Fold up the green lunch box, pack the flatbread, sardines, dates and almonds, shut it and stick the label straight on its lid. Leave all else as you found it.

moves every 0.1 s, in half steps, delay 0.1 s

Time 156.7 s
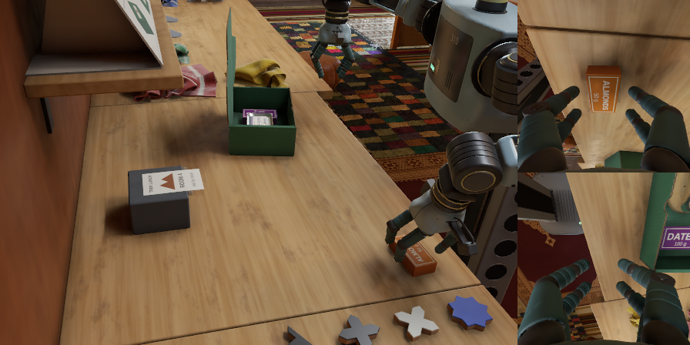C533 R552612562500600500400500497037t519474631i519527631m481526631r481473631e582570630 L576638415490595531405500470066t519541631i519459631m481459631r481541631e656570395

hold
hold
hold
Lt500495500i500505500m500505500r500496500
hold
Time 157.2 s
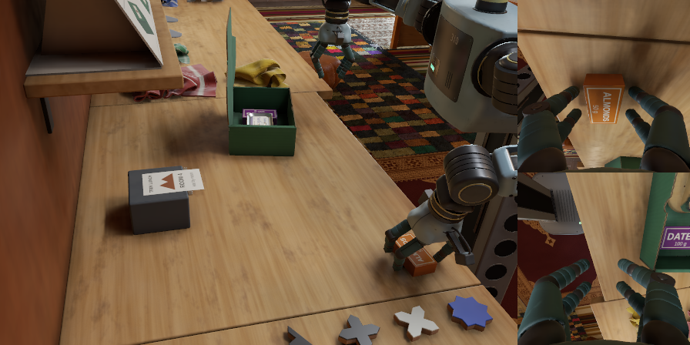C533 R552612562500600500400500497037t519474631i519527631m481526631r481473631e582570630 L577642415490595531405500470066t519541631i519459631m481459631r481541631e656570395

Lr500496500
Lt500495500i500505500m500505500r500495500
Lt500495500i500505500m500505500
Lt500495500i500505500m500505500r500495500
Lt500495500i500505500m500505500r500495500
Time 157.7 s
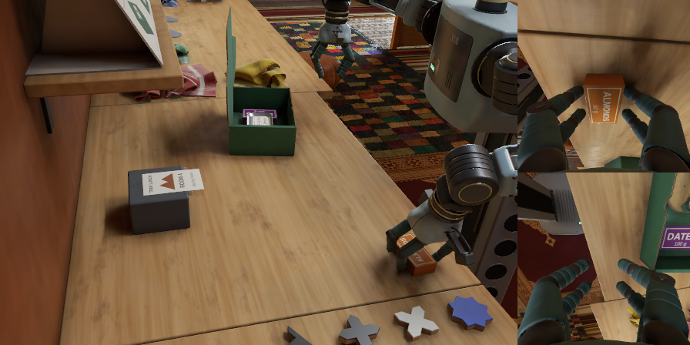C533 R552612562500600500400500497037t519474631i519527631m481526631r481473631e582570630 L577642415490595531405500470052t519533631i519466631m481466631r481535632e656570395

Lt500495500i500505500m500505500r500495500
Lt500495500i500505500m500505500r500495500
Lt500495500i500505500m500505500r500494500
Lt500499500i500505500m500501500r500494500
Lt500498499i500503499m500504499r500497499
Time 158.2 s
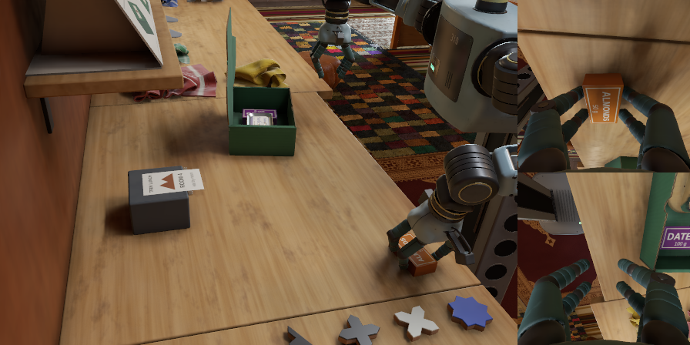C533 R552612562500600500400500497037t519474631i519527631m481526631r481473631e582570630 L577642415490595531405500470043t519528631i519470631m481471632r481529632e656570395

Lt500495499i500508498m500509498r500493498
hold
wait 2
L500476502e510506504
L500446502e510508506
L500414500500502500500e514506508
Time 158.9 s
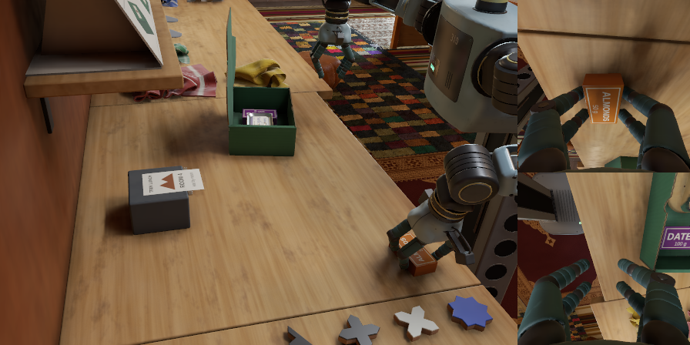C533 R552612562500600500400500497037t519474631i519527631m481526631r481473631e582571630 L577641415490595531405500470041t519528631i519471631m481472631r481529631e656570395

L498394504e504506504
L487392518500506500500
L475402539500508500500
L458432569502508500500
L447464594502508500500
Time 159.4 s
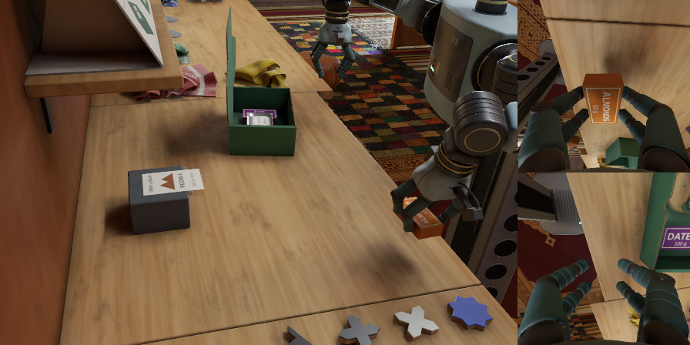C533 R552612562500600500400500497037t519474631i519527631m481526631r481473631e582571630 L575620418490595530404499472041t519528631i519471631m481472631r481529631e656571395

L443488610502508500500
L441498616502508500500
L440502618502506500500
L440504618502506500500
L440502618502506500500
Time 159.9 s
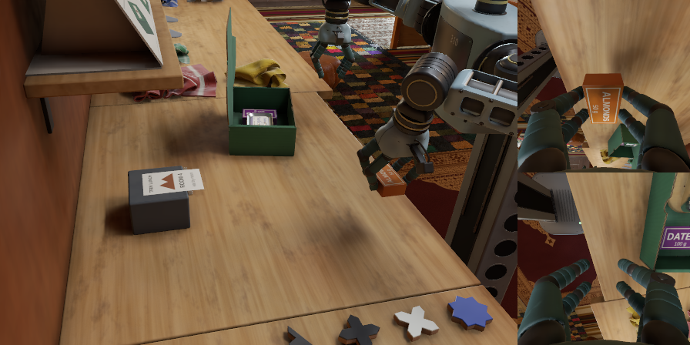C533 R552612562500600500400500497037t519474631i519527631m481526631r481473631e582571630 L562616440493595531403500478041t519528631i519471631m481472631r481529631e633572387

L440502618502506502500
L440502620502506502500e345522525
L440502618502506502500
L440502618500506502500
L440504618500506502500
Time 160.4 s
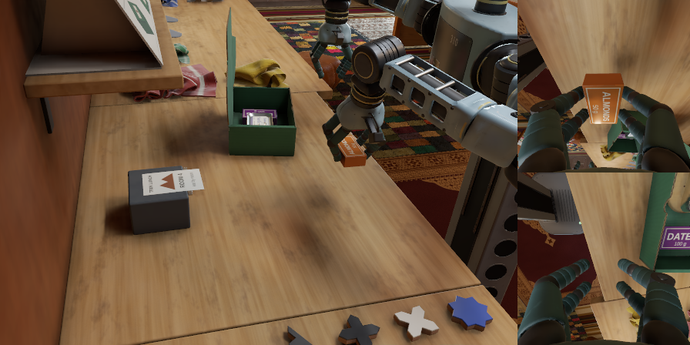C533 R552612562500600500400500497037t519474631i519527631m481526631r481473631e582571630 L549616465495595531402500482041t519528631i519471631m481472631r481529631e600578389

L440502618502506502500
L440502618502506502500
L440502618502506502500
L440504618502508502500
L442504618
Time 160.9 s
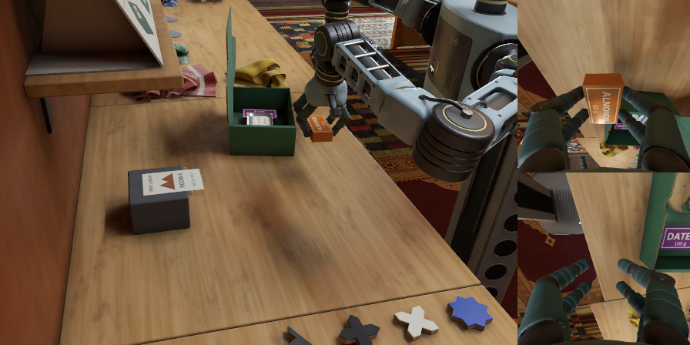C533 R551612562500600500400500497037t519474631i519527631m481526631r481473631e582571630 L536616490496595532401501487041t519528631i519471631m481472631r481529631e573580406

L442504618500506502500
L440502618500506502500
L440502618500506502500
L440502616502506502500
L440502616502506504500
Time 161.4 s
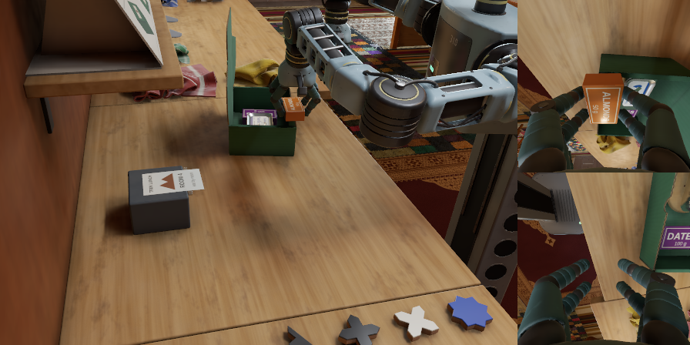C533 R552612562500600500400500497037t519474631i519527631m481526631r481473631e582571630 L523616515499595531400501493041t519528631i519471631m481472631r481529631e558579431

L441504616502506504500
L440504616502506504500
L438502616502506502500
L443502610502506504500
L462504577
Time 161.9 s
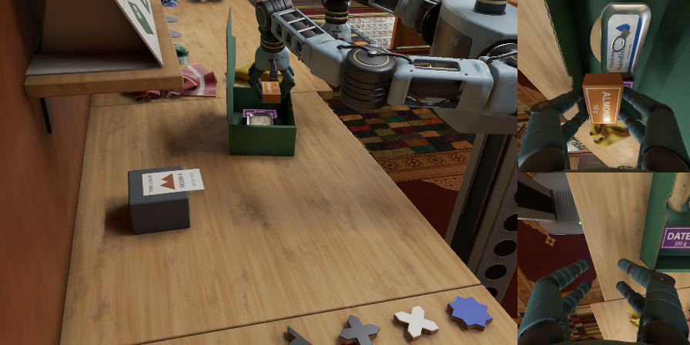C533 R551612562500600500400500497037t519474631i519527631m481526631r481473631e582571630 L510616540501595532400501498041t519528631i519471631m481472631r481529631e554576461

hold
L494502510
hold
hold
hold
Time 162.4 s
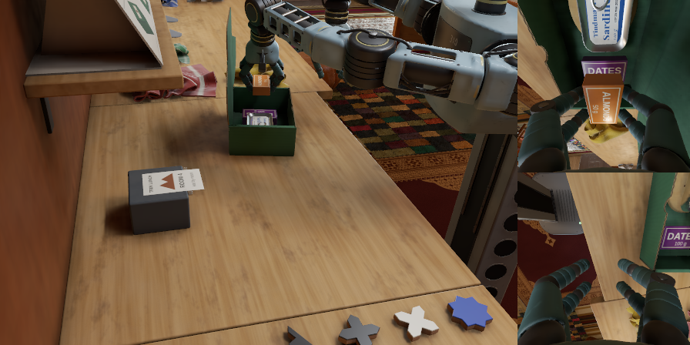C533 R552612562500600500400500497037t519474631i519527631m481526631r481473631e582571630 L505617550500595533400500500041t519528631i519471631m481472631r481529631e557574477

hold
hold
L502500496
L504500496
hold
hold
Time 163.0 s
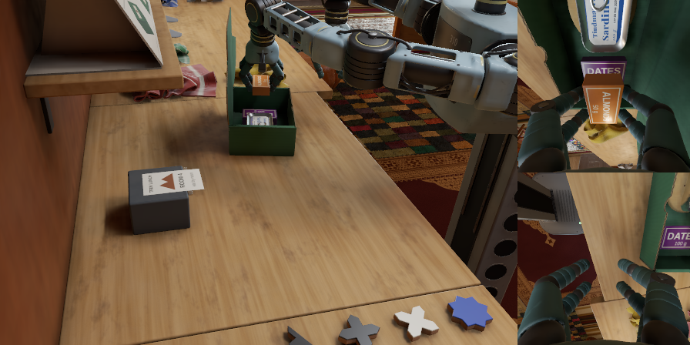C533 R552612562500600500400500497037t519474631i519527631m481526631r481473631e582571630 L505617550499595533400500499041t519528631i519471631m481472631r481529631e557574476

hold
L502528498
L502556498
L502578498
L502580498
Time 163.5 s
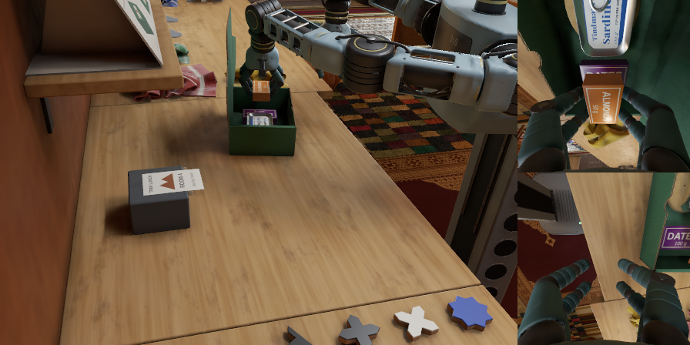C533 R552612562500600500400500497037t519474631i519527631m481526631r481473631e582571630 L505622550499595533400500499041t519528631i519471631m481472631r481529631e557576475

L502568498500500500500
L502550498
L502528498
hold
hold
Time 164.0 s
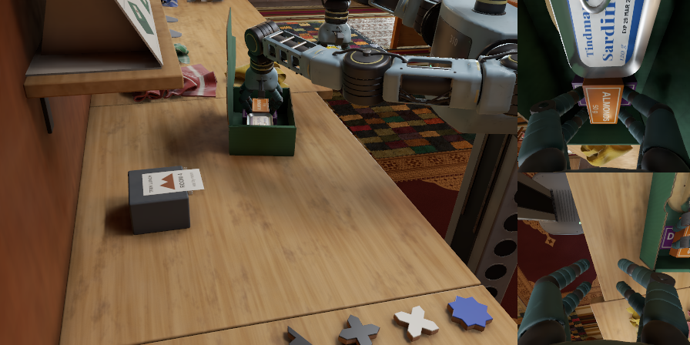C533 R552612562500600500400500497037t519474631i519527631m481526631r481473631e582571630 L505634550500595533400500500041t519528631i519471631m481472631r481529631e557583475

hold
R488494504500474500500t500496500i500504500m500504500r500496500 Lt500496499i500505499m500506499r500495499
R476486509500448500500 Lt500499500i500502500m500502500r500498500
R466482513500430500500 Lt500501500i500499500m500499500r500501500
R464480513500424500500 L502496500t500503500i500497500m500497500r500503500
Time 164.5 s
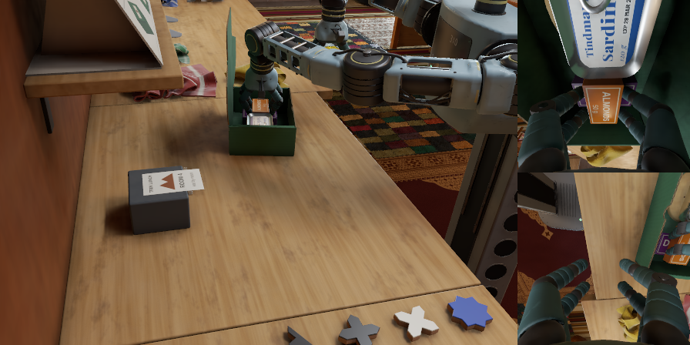C533 R549611563501600500402501479043t519471631i519530631m481529631r481471631e582571630 L505634550500595533400500499042t519528631i519470631m481471631r481529631e557583475

R462480513500424500500 L502466500t500505500i500495500m500495500r500505500
R462480513500424502500 L502430498500502500500
R462480515500424502500 L502406488500510506500t500503500i500498500
R464480513500422502500e490490492 L505404474502520514500
R464480513500422500500 L507424452503540526500t500501500
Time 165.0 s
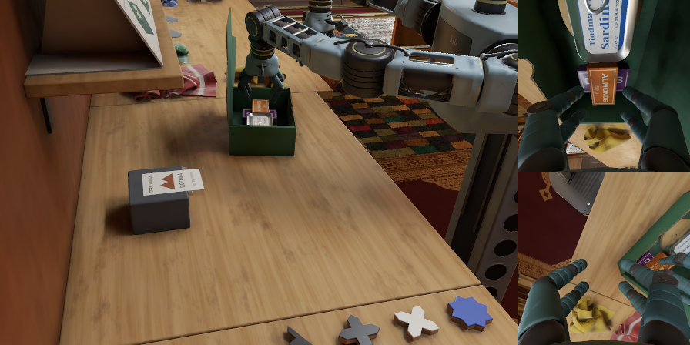C533 R540606566501600499429500429044t519470631i519531631m481530631r481470631e580571629 L505623549499595532400498503051t519533631i519466631m481466631r481534631e557578475

R464480513500422500500 L510446430503558538500
R462480513500424502500 L511464416503570546500
R462480513500424502500 L511472412501574548500
R464480513502424502500 L513474412499574550500
R464480513502422502500 L513474412494572552500
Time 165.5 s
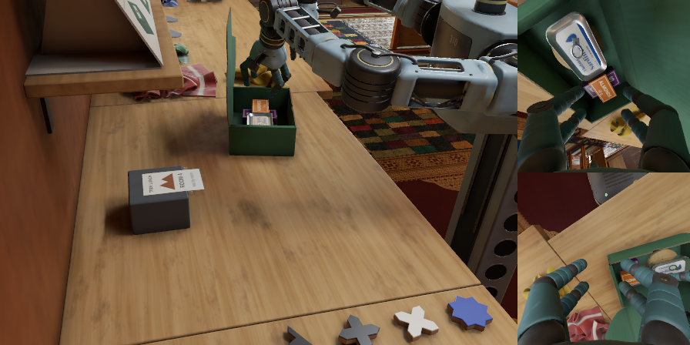C533 R532601569501600499480499402044t519470631i519531631m481530631r481470631e577570627 L506611534486592538416469544052t519534631i519466631m481466631r481534631e553575452

R464480513500422502500 L513474412492572554500
R462478513500422500500e488482488 L511476412488572554500
R462480515500424500500e488474486 L511476412486570554500
R462480515500424502500 L511476412484570556500
R464480515500424502500e488480486 L511474412482568555500
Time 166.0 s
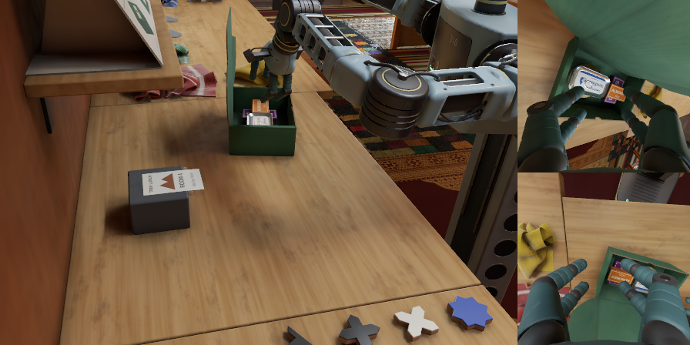C533 R523597573502600499536499407044t519470631i519531631m481530631r481470631e574568624 L508605515471585543467449579052t519534631i519466631m481466631r481534631e559576428

R464480513500422502500e486480484 L511476414480566557500
R464478515500422502500e488476484 L511476414478564557500
R464480515500422502500e487476482 L511476414476562559500
R462480515500424502500e487474480 L509474414472562559500
R458480515500424502500e483480475 L507476416472560559500
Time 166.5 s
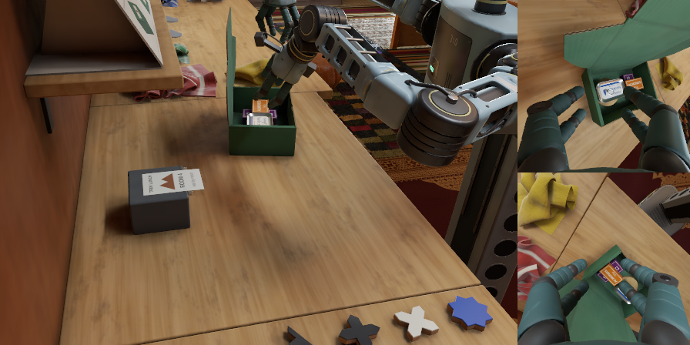C533 R514592576501600499582498442044t519470631i519531631m481530631r481470631e571563620 L509599497457577548530462587052t519534631i519466631m481466631r481534631e570577409

R450480514500424502500e477484469 L496478422472562555500
R440480514500424502500 L482480431475562547500
R422482510500434502500 L457486451481564535500
R406488507500448502500 L433490468487566526500
R394494503502468502500 L414496485496566516500
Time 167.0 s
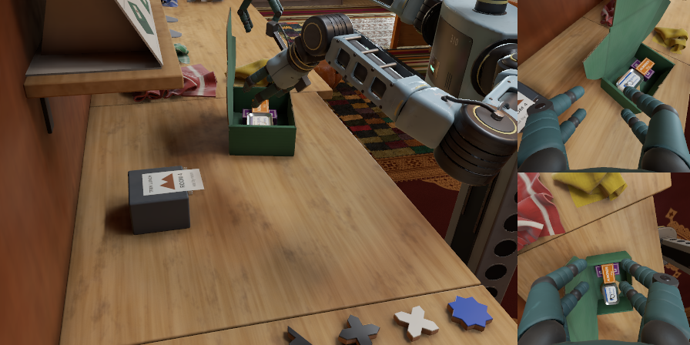C533 R501587579502600499600498492044t519470631i519531631m481530631r481470631e565559613 L505595482455570556575495566052t519534631i519466631m481466631r481534631e582578399

R396502499 L408502497502562510500
R428518490 L427522524504546506500
R464538483 L451546549
R491550478 L470562567
R501554478 L476566571
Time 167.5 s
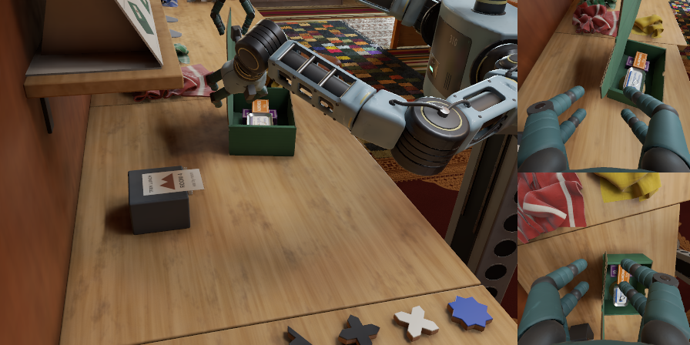C533 R485591577502600500600498502044t519470631i519531631m481530631r481470631e555558592 L490598486474567570593499536052t519534631i519466631m481466631r481534631e569581411

R503540482 L484552552
L493528528
hold
R504502498
hold
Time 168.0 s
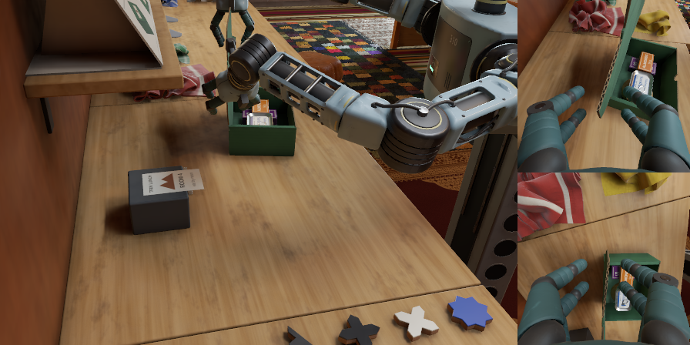C533 R485597574501600500600499502044t519470631i519531631m481530631r481470631e555562595 L487606494474567569593499536052t519534631i519466631m481466631r481534631e565584417

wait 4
L502502502
hold
hold
L502500500
hold
hold
R508502500500518500500t500510500i500490500m500490500r500510500e504494506 L510500502500484500500t500489500i500511500m500511500r500489500
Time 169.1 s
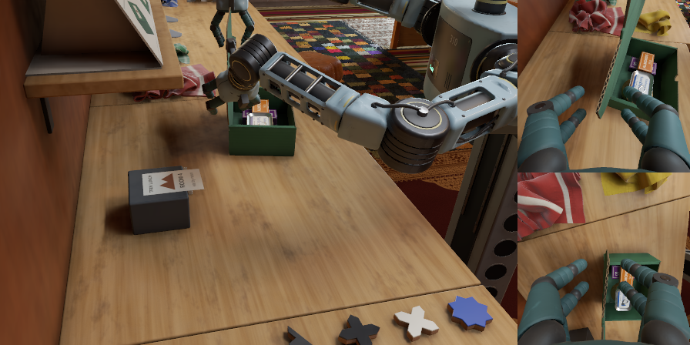C533 R484597574501600500600499502044t519470631i519531631m481530631r481470631e555562595 L487606495474567569593499536052t519534631i519466631m481466631r481534631e565585417

R514502498500538500500t500511500i500488500m500488500r500512500 L520500505500466500500t500488500i500512500m500512500r500488500
R518500499500550500500t500511500i500488500m500488500r500512500 L526500507500454500500t500488500i500512500m500513500r500488500e525482463
R518498497500554500500t500502500i500498500m500498500r500502500 L528500507500450500500t500488500i500512500m500513500r500487500e521472469
R518500497500556500500t500507498i500489497m500489497r500511497 L528500509500450500500t500497499i500505499m500505499r500495499e517474476
R518502497500556500500t500504500i500496500m500496500r500505500 L528500511498450498500t500498498i500505498m500506497r500495497
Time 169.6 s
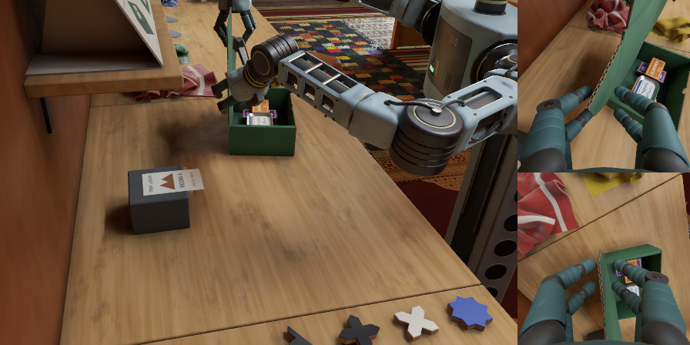C533 R487597574501600500597499477022t519481631i519520631m481519631r481481631e556561598 L490606495458568561582500557025t519520631i519479631m481478632r481521632e569582411

R518502497500556500500 L526500515498450498500
R518502495500556500500t500502500i500496499m500496499r500504499 L524500517500450498500t500495500i500506499m500509498r500494499
R518502493500556500500t500511495i500482492m500481492r500518492 L521500519500450500500t500494500r500494500
R518502489500556500500t500518491i500474486m500473485r500526485 L519498519500448500500m500510498r500495500
R518500487500556500500t500515493i500480490m500478489r500519489 L517500521500448500500
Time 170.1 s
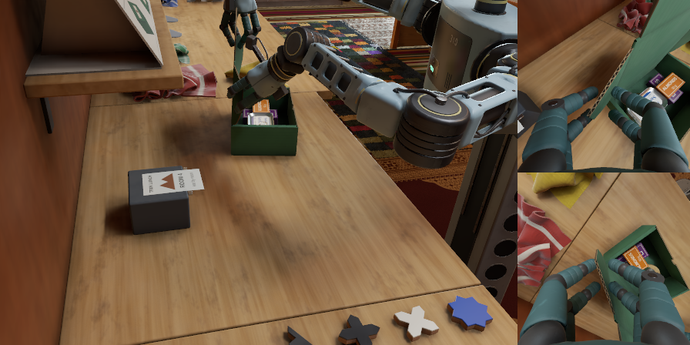C533 R490597573501600500579499439009t519485630i519511629m481513630r481490629e558562601 L494606497440568541556500583014t519516631i519486630m481481631r481514629e569578411

R516500486500556500500t500513494i500488494m500479489r500514492 L517500521500448500500
R516498484500556500500t500511496i500491496m500482491r500512494 L517500523500448500500
R516500484500556500500t500509497i500493497m500484493r500510496e504494504 L515500522500448500500
R515500482500556500500t500506499i500497499m500489496r500506498e504492502 L513502524500448500500
R513500482500556500500t500502500i500501501m500495498r500501500 L511502524500448498500
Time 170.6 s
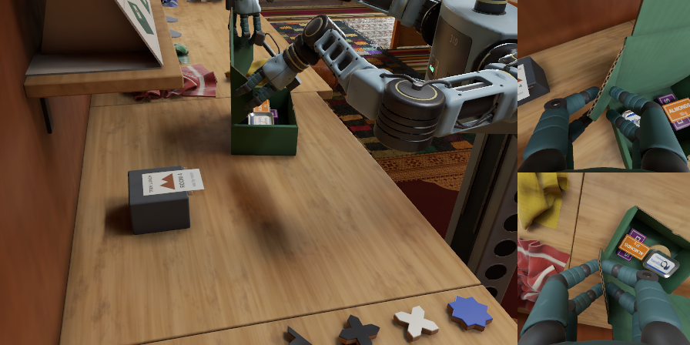C533 R493597570501600500548500412000t519489629i519503626m481509629r481495627e559562603 L497606501429568516522500598011t519514630i519488629m481483631r481511629e562577421

R511500480500556500500t500501500i500503502m500498499r500499500 L509502526500448498500
R511502480500556500500t500499500i500505502m500499500r500498501 L507502526500446500500
R509502478500556500500i500505502m500502500r500497501 L505502526500446500500
R507502478500556500500t500499501i500505502m500502501 L505502526498448500500t500497499i500502499m500507498r500498499e481480591
R505502478500556500500t500501500i500502501m500499500r500500501 L503502526498448500500e487466596
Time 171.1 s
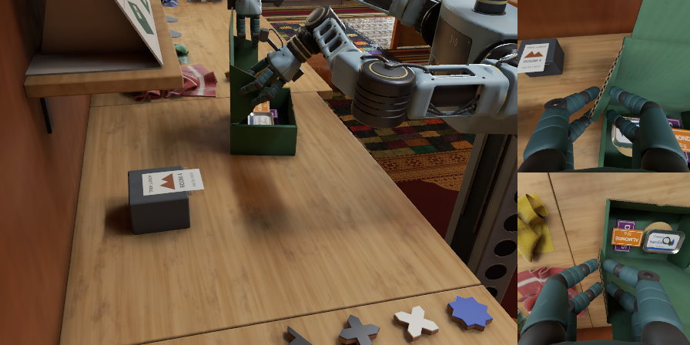C533 R495597566501600501508500400005t519487630i519508628m481510630r481492629e559561603 L499606506428568488483500599010t519514630i519488629m481484631r481511629e555575438

R505502478500554500500t500502500r500500501 L503502524498452502500e493458592
R504502486500538500500 L502500516500466502500i500501500r500499500e498468566
R502502492 L502500508500482502500e501482534
Ri500501501m500501500r500499500
Rt500501500i500502501r500498501
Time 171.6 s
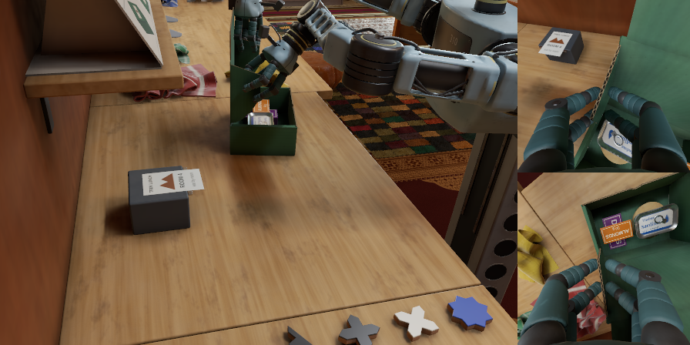C533 R496597563501600500475501403007t519487630i519510629m481510630r481491630e558561601 L499606510434567467455501589007t519513630i519490629m481486630r481509629e554569454

Rm500502501
Ri500502501r500498501 Li500501500
R504500498500496502500t500503499i500497499m500497499r500503499 L504500498500506500500t500494498i500506498m500511497r500494498
R504502500500488502500t500507497i500491496m500491496r500508496 L504500498502518500500t500489495i500513494m500518492r500487494
R504502500500480502500t500506498i500492497m500492497 L506500496502528500500t500487495i500515493m500520491r500485493
R506502500500474500500t500506498i500492497m500492497r500507497 L506500496502534500500t500487494
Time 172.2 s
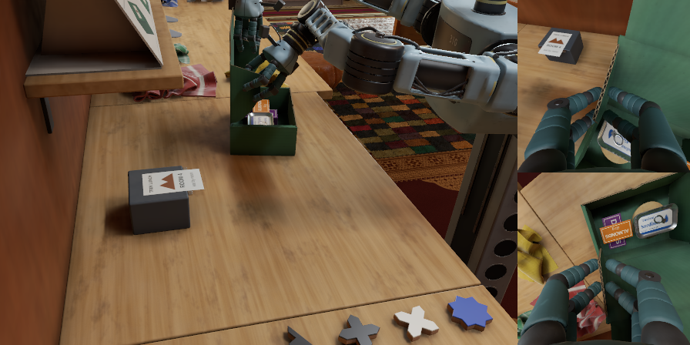C533 R496597562500600500477500403005t519488630i519509629m481509630r481492630e558561602 L499606510433567469458501591001t519511629i519494627m481489630r481505627e554569453

R506500500500478500500t500506497i500494497m500489495r500508496 L506500496500534500500t500488495
R506500500500486500500t500507497i500492496m500488494r500511495 L506500498500536502500i500512494r500488494
R508502500500494506500t500508496i500490494m500487493r500514493 L510502500500530506500t500493497i500510495m500513495r500491496
R516504498500498512500t500509496i500488493m500486492r500516491 L514508500500518514500t500496499i500508496m500509497r500493497
R526510499499500522500i500487493m500485492r500517491e527504549 L520514501499508522500t500495498i500512494m500511495r500490495
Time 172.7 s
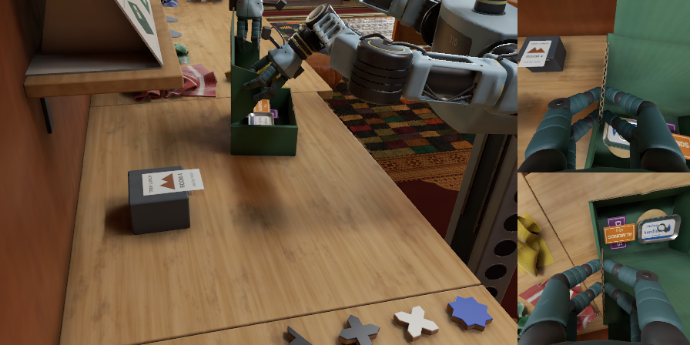C533 R496597563499600500491500400000t519491629i519505628m481507629r481492629e559561603 L499606509427567486482500598000t519507628i519493628m481491629r481505628e555568442

R536514499499500530500e540506565 L526520503499502532500t500494497i500515492m500513494r500488493
R544520499497500538500e552510576 L530526503499500538500t500493497i500517491m500515493r500486492e498504508
R548528499497500544500t500507497i500489494m500488494r500515492 L534532503499500546500e497490522
R552534500497500550500t500509496i500487493m500486493r500517491 L534538503499500550500t500493497e497476542
R550540499498500552500 L532544503496500552500r500486492e494476556
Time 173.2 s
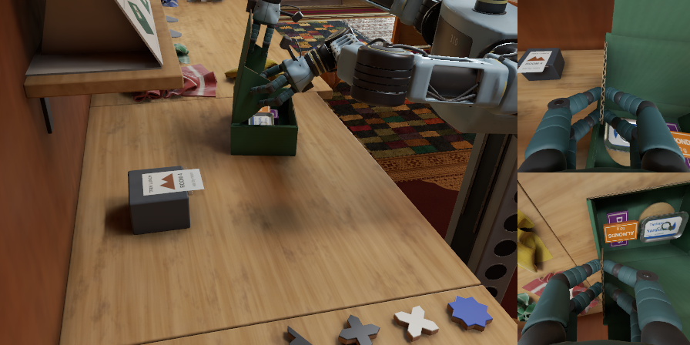C533 R503600563476597500491498400000t519491629i519505628m481506628r481493629e568563617 L504609510413548489485497599000t519507629i519493628m481491629r481505628e555569441

R544542499499498548500 L528544503497500548500i500517490e496478572
R538540499497498542500 L520540503499500542500e498490576
R528530499497498532500 L514532500499500532500t500494497e498496558
R516518496 Li500517491e499502536
Li500517490r500485491
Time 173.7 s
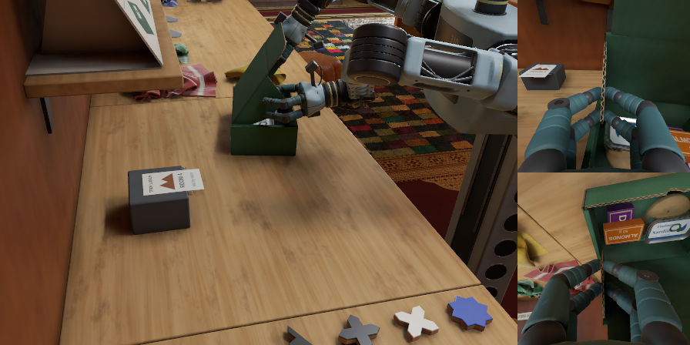C533 R511608563445583499492494400000t519491629i519505628m481506629r481493629e580569629 L509616510402516488487493599000t519507629i519493628m481491629r481505628e554565454

Lm500514493
hold
hold
R500502498500500500500
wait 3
Rt500505498i500492496m500492496r500511495 Lt500489495i500524485m500521489r500478486
Rt500501499i500499499m500499499r500502499 Lt500484491i500530478m500527483r500472479
Rt500498500i500502500m500502500r500498500 Li500530477m500528482r500472478
Rt500496500i500504500m500504500r500496500 Li500530477
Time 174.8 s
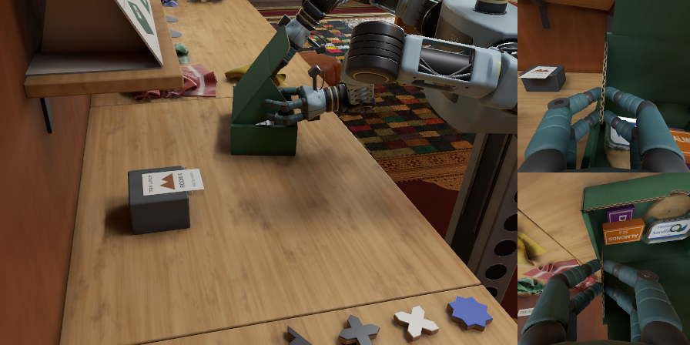C533 R512609563442581498493493401000t519490629i519506628m481507629r481491629e582570630 L510617510402513488487493599000t519506628i519493628m481492629r481505627e554565455

Rt500492501i500509501m500510501r500491501
Rt500476501i500524503m500523502r500476501
Rt500469500i500527503m500526502r500472501
Rt500470498i500522502m500521501r500479500 L500504502
Rt500491500i500513500r500490500
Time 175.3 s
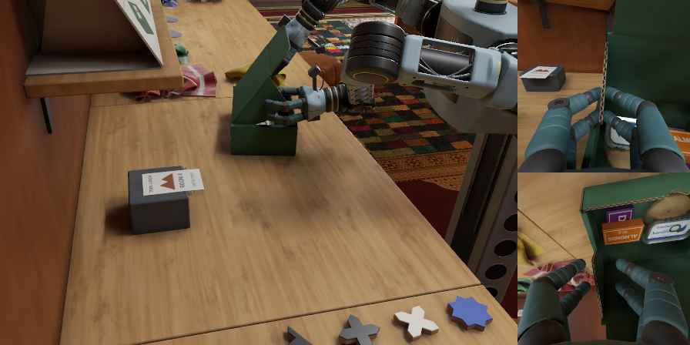C533 R512609563442582498493493401049t519463630i519528631m481529631r481468631e582570630 L510617510402513488487493599000t519506628i519494627m481492629r481504627e554565455

Rt500503501i500507500m500506500
hold
R502500500
R516490500m500501500
R546462501t500501500
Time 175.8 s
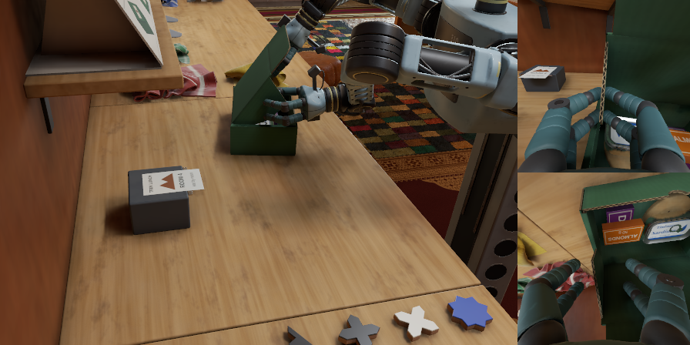C533 R512609563442582498493493401060t519461631i519538631m481537631r481462631e582570630 L510617510402513488487493599000t519506628i519494627m481492629r481504627e554565455

R576434500502498498500 Lt500485492i500531476m500527483r500472478
R592414499504492498500
R584410495512482494500
R558416486524464489500
R531426477535448483500
